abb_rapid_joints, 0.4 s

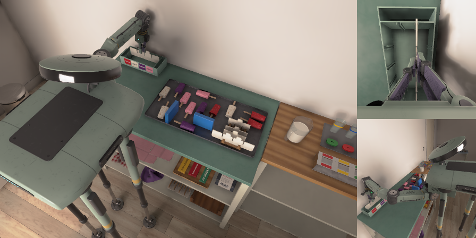R joints -51 104 86 61 -91 -101 81, 827 257 91, 1 16 -99, 100 0 1, 2. Torso joints 618. Base. Camera -288 -557 1124, 55 26 -79, 45 -89 2
MoveAbsJ [-51.3,104.0,86.4,60.9,-91.3,-101.1,80.7], vmax, fine, tool0;
g_MoveTo 2.3;
Set_torso [618.2];
Set_base [0.0,0.0,0.0];

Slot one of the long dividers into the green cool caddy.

MoveAbsJ [-51.7,103.1,86.5,61.8,-90.8,-100.5,80.2], vmax, fine, tool0;
g_MoveTo 0.1;
Set_base [-0.1,0.0,0.0];
